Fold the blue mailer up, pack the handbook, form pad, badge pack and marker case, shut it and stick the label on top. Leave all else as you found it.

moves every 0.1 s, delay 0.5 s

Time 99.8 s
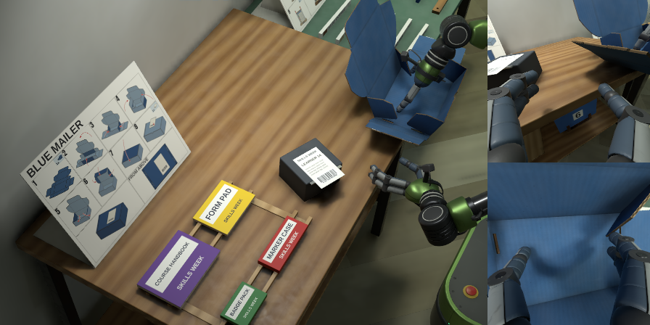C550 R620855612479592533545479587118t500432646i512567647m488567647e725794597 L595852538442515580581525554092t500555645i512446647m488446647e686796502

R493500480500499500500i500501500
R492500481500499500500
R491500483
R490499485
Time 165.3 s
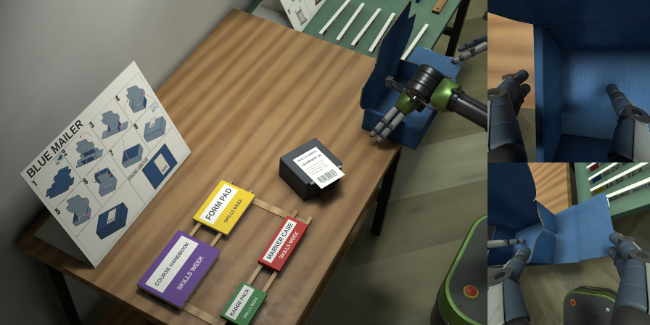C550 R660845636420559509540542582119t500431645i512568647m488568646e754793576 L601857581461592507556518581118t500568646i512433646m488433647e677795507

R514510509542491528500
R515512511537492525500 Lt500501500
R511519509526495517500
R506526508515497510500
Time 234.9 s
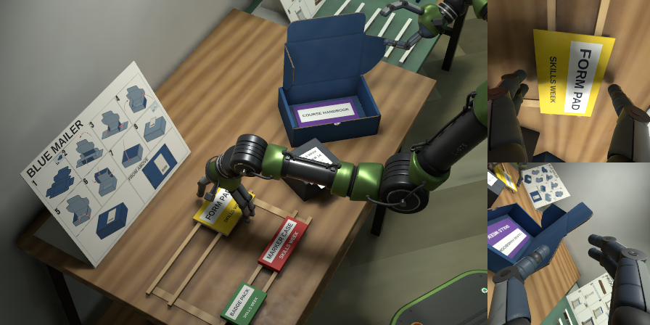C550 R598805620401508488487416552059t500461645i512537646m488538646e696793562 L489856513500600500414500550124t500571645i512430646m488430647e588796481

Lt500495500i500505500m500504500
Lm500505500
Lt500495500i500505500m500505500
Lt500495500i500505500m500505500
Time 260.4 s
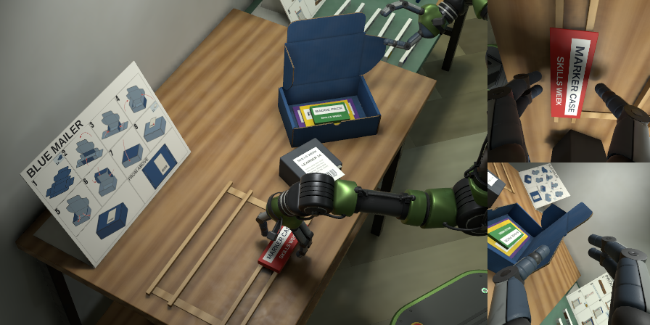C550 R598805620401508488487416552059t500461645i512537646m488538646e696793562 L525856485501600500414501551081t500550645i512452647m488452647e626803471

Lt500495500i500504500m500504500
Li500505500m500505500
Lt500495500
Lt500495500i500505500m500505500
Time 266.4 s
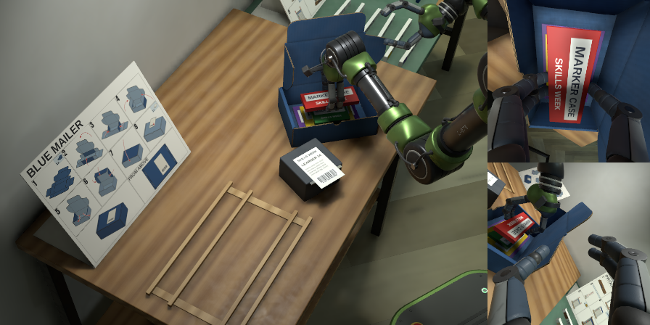C550 R599805620401508489487416552059t500461645i512537646m488538646e697793562 L560843592500600499481501598053t500535645i512465647m488465647e606797500

hold
hold
hold
hold
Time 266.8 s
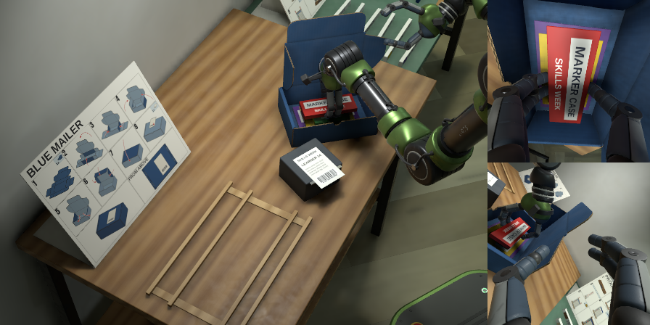C550 R599805620401508488487416552059t500461645i512537646m488538646e696793562 L560849592500600500480500598053t500535645i512465647m488465647e606798499

hold
L500500499
hold
hold
R496499500t500496500i500505500m500504500 L500500499t500490499i500509499m500509499
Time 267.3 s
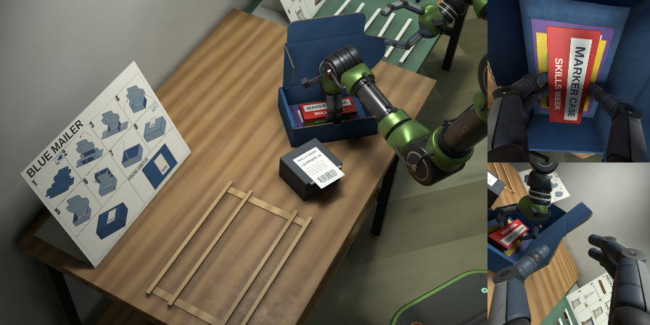C550 R599805620401508488487416552059t500461645i512537646m488538646e696793562 L560852592500600500480500598053t500535645i512465647m488465647e606798499

R492499501t500493500i500507500m500507500 L500499499t500497500i500503500m500503500
R488499502 L499491499502500500500t500501500i500499500m500499500
R486499502 L498482499505501501500t500502500i500498500m500498500
R484499502499501500500 L496475500510501502500t500503500i500496500m500496500
R483499501 L495474501516501503500t500504500i500496500m500496500
R482499500 L493478502521500504500t500505500i500496500m500495500
R481499499 L491485502523500505500m500497500
R482499499 L491489503525500505500
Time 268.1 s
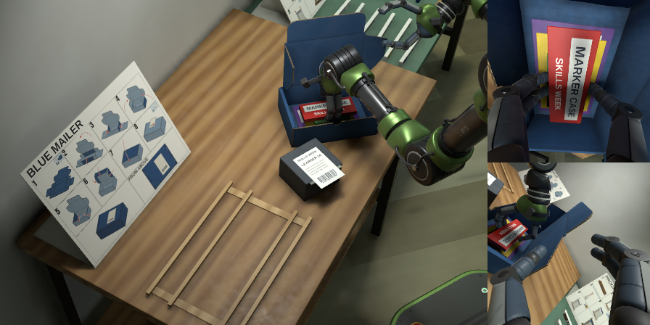C550 R596805621401508488487416552071t500455645i512543646m488543646e695792563 L560851592500600500480499598056t500537645i512464647m488464647e607798499

R482500498 L490492503525500505500
R483499497 L491496503524500505500
R484499496 L492499502520500504500
R486499496 L494506501515500503500
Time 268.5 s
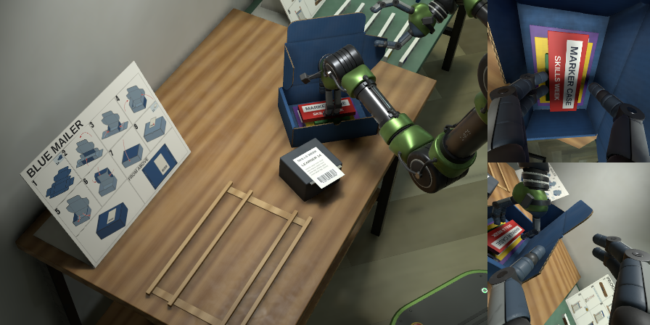C550 R591805621401507489488416553072t500455645i512544646m488544646e692790565 L558844593498599514482486597063t500540645i512460647m488460647e608799494

R488500496 L496511500509499502500
R490499497 L499515499
R491499498 L500515499
L501512499
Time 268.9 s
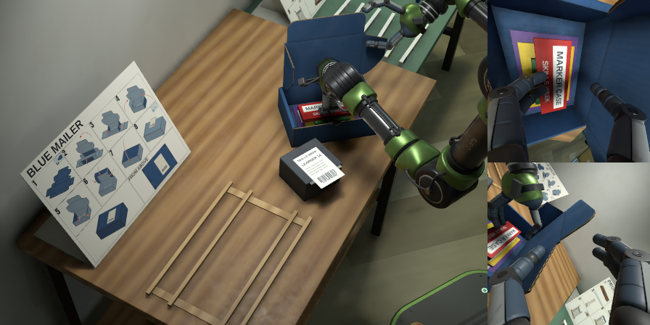C550 R585804621401507489488416553072t500454645i512544646m488544646e689788566 L555841595493591541483458589066t500542645i512459647m488459647e613802485

Li500497500
Li500495501m500495501
Li500493501m500493501
Li500491502m500492502
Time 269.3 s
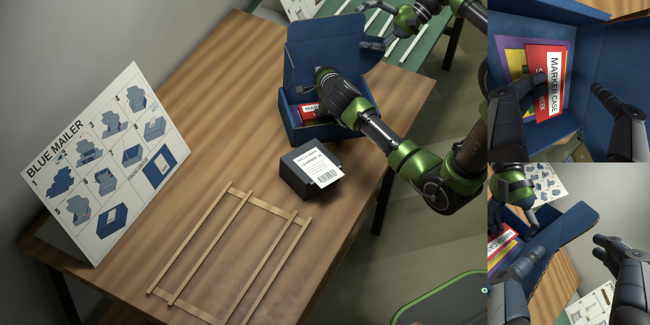C550 R581805620401507489488416553072t500454645i512544646m488544646e687787567 L553843595491586550484449584066t500542645i512460647m488459647e613802483

Li500490502m500490502
Li500489502m500489502
Li500488502m500488502
L502509500501501500500i500488502m500487502
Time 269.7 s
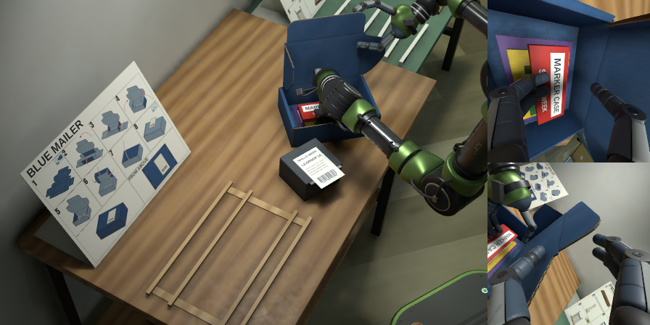C550 R580804620401507489488416553072t500454645i512544646m488544646e686787567 L553844595490586550483449584062t500542645i512464645m488464645e613802483

R499500500 Li500487502m500486502
Li500486501
Li500486501m500485501
Li500485501m500485501
Lm500484501
Li500484501m500483501
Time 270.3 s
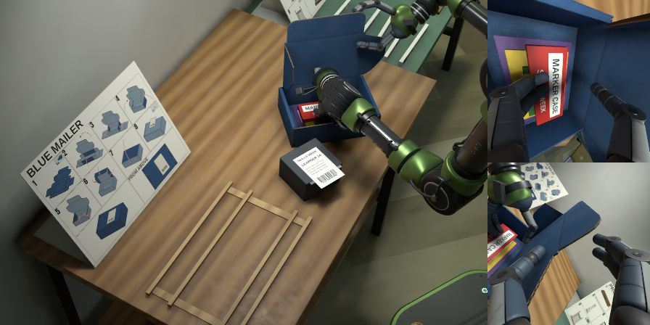C550 R580804620401507489488416553072t500454645i512544646m488544646e686787567 L553844595490586550483449584063t500542645i512462646m488463646e613802484

hold
R500500499503500500500 Li500483501m500482500
R500500497509500501500 Li500483501m500482500
R500499495515500502500 Li500482501m500481500
R501499492520501503500
R501498491523501504500 Lm500481499
R502499490524502504500 Li500482500m500480499
R502499489524502504500 Li500481500
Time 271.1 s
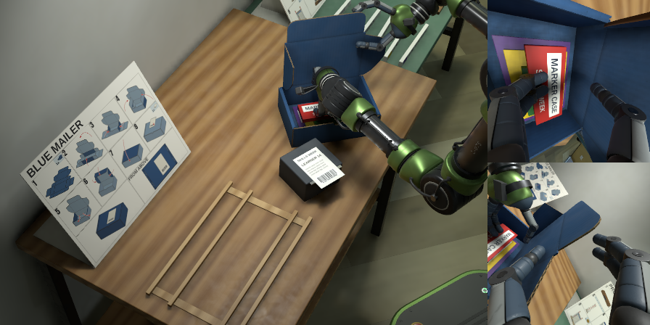C550 R580804620401507489488416553072t500454645i512544646m488544646e686787567 L553844596490586550484449584064t500542645i512461646m488461647e613802484

R502500488524503505500
R501501488524504505500 Lm500480499
R501502489525505505500 Li500481500
R501503489525506505500t500501501i500500501
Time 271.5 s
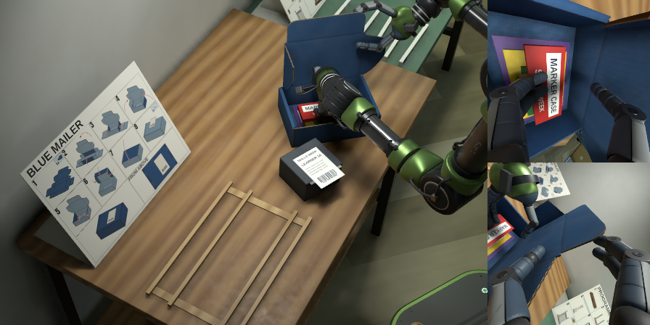C550 R580804618401507491491406533072t500454645i512544646m488544646e689791561 L553843596490586550484449584065t500542645i512460647m488460647e613802484

R501505490525506505500 Lm500480499
R501507491525506506500 Lm500479499
R500509491526507506500
R500512492526507507500t500498500 Li500480499
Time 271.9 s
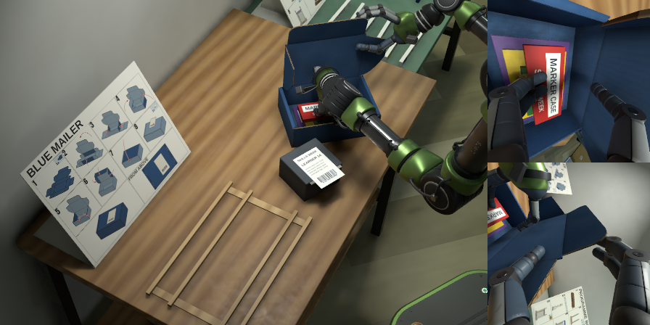C550 R581804614400504496496401510073t500454645i512544646m488544646e693795554 L553843596490586551484448584066t500542645i512459647m488460646e613802484

R500516492525508507500
R500522493522509508500t500495500 Lm500479499
R499531495518511508500t500493500i500498499 Lm500479499
R499537498509513507500t500491500
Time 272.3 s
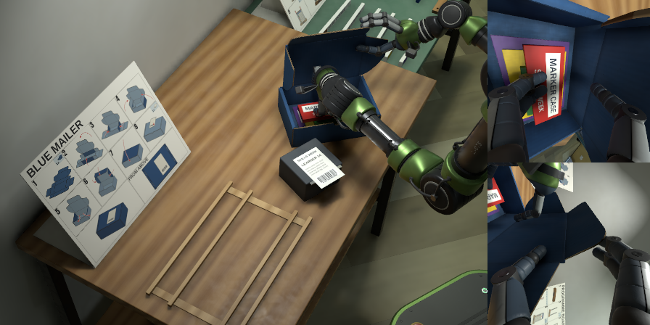C550 R581805612400500501500401489071t500456646i512545647m488544646e697798548 L553843596490586551484448584066t500542645i512459647m488459646e613802484

R499538501499514505500t500490500i500496499
R498535503489513502500t500489500i500495500
R498529505483511500500t500490500i500494500 Lm500479499
R498522506481508498500t500491499i500493500
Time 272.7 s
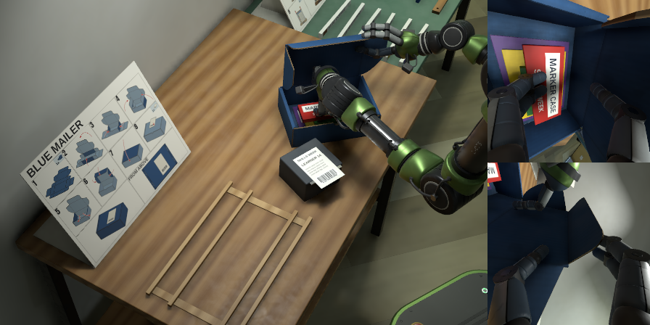C550 R582809609401490509506408462068t500460646i512546647m488544646e702801539 L553843596490586551484448584066t500542645i512459646m488459646e613802484

R498517505483506497500t500497499i500497500m500498500 Li500480499m500478499
R499513504487504497500t500506499i500495500m500493500
Rt500517499i500488500m500484500
Rt500525497i500478500m500474499
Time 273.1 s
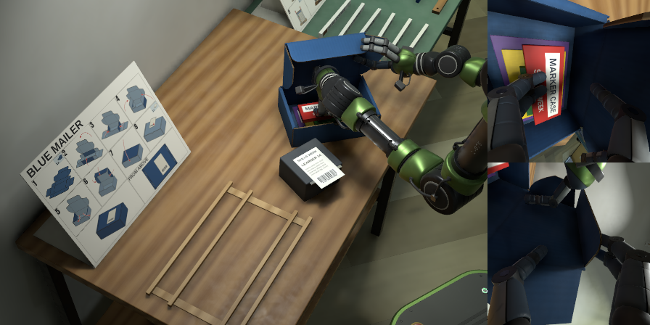C550 R582819609404485522506408462074t500456646i512548646m488546646e703801537 L553843596490585551484448584066t500542645i512459646m488459646e613802484

R500509500t500524495i500474499m500470498
R500510500t500489502i500492501m500490501
Rt500481503i500493500m500490500
Rt500480503i500492500m500489500
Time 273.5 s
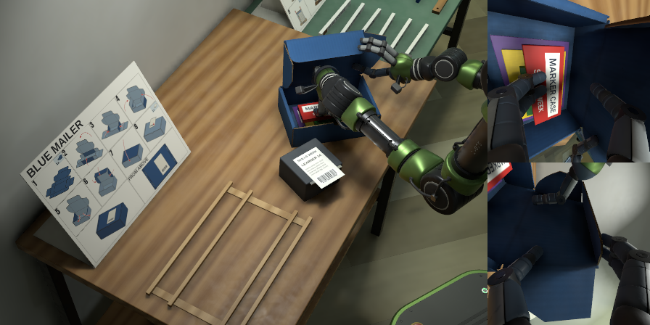C550 R581822611405489530503403476084t500452645i512553646m488554646e702801538 L553843596490585551484448584067t500542645i512458646m488459646e613802484

Ri500488500m500484500 Lm500478499
R500508500499500498500i500486501m500481500
R500506499504499499500i500484501m500479500
R501502498511497500500i500482501m500477500 Li500480500
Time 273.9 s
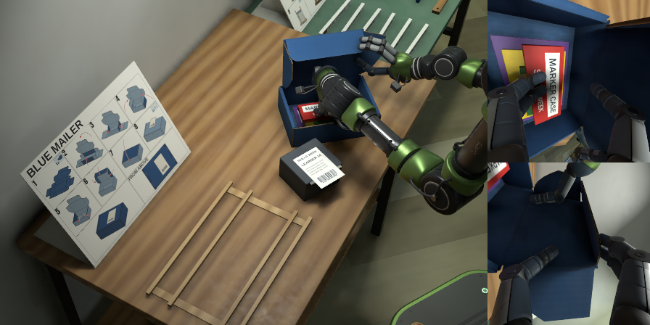C550 R581821611405490531503402479058t500475642i512549646m488551646e702801538 L553843596490585551484448584067t500542645i512458646m488459646e613802484

R501497497517494500500i500482500m500477499
R501491496520491499500i500482500m500477499
R501480496517488497500i500484499m500479498 Lm500478499
R501470497511486496500
